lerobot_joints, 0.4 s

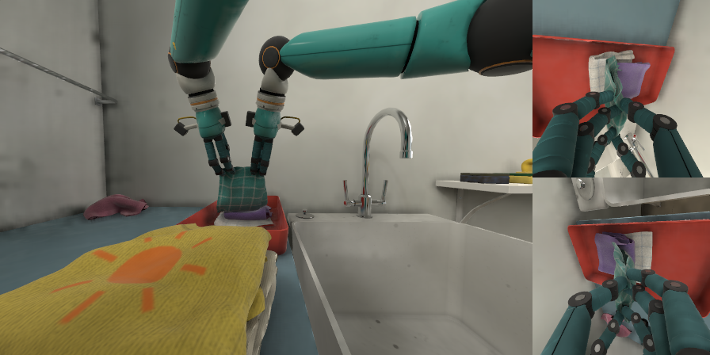R joints 112 40 -68 79 75 -78 -113, 652 -9 160, 48 15 -86, -88 9 -47, 0, tips 0 -1 143, 12 15 144, -12 7 150. L joints 144 -20 126 82 -79 -73 143, 659 73 161, 46 -21 -86, 88 -1 47, 1, tips 0 7 146, 12 -17 145, -12 -6 149. Torso joints 433. Base. Head -3 3. Camera 194 -5 157, 100 -5 -5, -5 -100 0
{"right_j1.pos": 112.5, "right_j2.pos": 40.4, "right_j3.pos": -68.5, "right_j4.pos": 78.6, "right_j5.pos": 74.7, "right_j6.pos": -77.6, "right_j7.pos": -112.7, "right_grip.pos": 0, "right_thumb_x.pos": 0.0, "right_thumb_y.pos": -0.7, "right_thumb_z.pos": 143.3, "right_index_x.pos": 11.5, "right_index_y.pos": 14.8, "right_index_z.pos": 144.4, "right_middle_x.pos": -11.5, "right_middle_y.pos": 7.1, "right_middle_z.pos": 149.6, "left_j1.pos": 143.8, "left_j2.pos": -19.9, "left_j3.pos": 126.0, "left_j4.pos": 81.8, "left_j5.pos": -79.5, "left_j6.pos": -72.8, "left_j7.pos": 143.1, "left_grip.pos": 1, "left_thumb_x.pos": 0.0, "left_thumb_y.pos": 6.7, "left_thumb_z.pos": 146.0, "left_index_x.pos": 11.5, "left_index_y.pos": -17.0, "left_index_z.pos": 144.8, "left_middle_x.pos": -11.5, "left_middle_y.pos": -5.5, "left_middle_z.pos": 148.6, "t1.pos": 432.8, "forward.pos": 0.0, "left.pos": 0.0, "turn_left.pos": 0.0, "pan.pos": -2.9, "tilt.pos": 2.8}

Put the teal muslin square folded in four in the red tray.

{"right_j1.pos": 111.0, "right_j2.pos": 42.0, "right_j3.pos": -68.2, "right_j4.pos": 85.2, "right_j5.pos": 75.6, "right_j6.pos": -79.1, "right_j7.pos": -108.0, "right_grip.pos": 0, "right_thumb_x.pos": 0.0, "right_thumb_y.pos": 9.0, "right_thumb_z.pos": 138.2, "right_index_x.pos": 11.5, "right_index_y.pos": 12.7, "right_index_z.pos": 143.8, "right_middle_x.pos": -11.5, "right_middle_y.pos": -11.8, "right_middle_z.pos": 140.5, "left_j1.pos": 146.3, "left_j2.pos": -22.6, "left_j3.pos": 128.8, "left_j4.pos": 88.4, "left_j5.pos": -80.3, "left_j6.pos": -74.1, "left_j7.pos": 140.2, "left_grip.pos": 0, "left_thumb_x.pos": 0.0, "left_thumb_y.pos": -9.8, "left_thumb_z.pos": 137.5, "left_index_x.pos": 11.5, "left_index_y.pos": -11.8, "left_index_z.pos": 143.0, "left_middle_x.pos": -11.5, "left_middle_y.pos": 11.5, "left_middle_z.pos": 140.6, "t1.pos": 431.7, "forward.pos": -0.1, "left.pos": 0.0, "turn_left.pos": 0.0, "pan.pos": -2.8, "tilt.pos": 2.9}
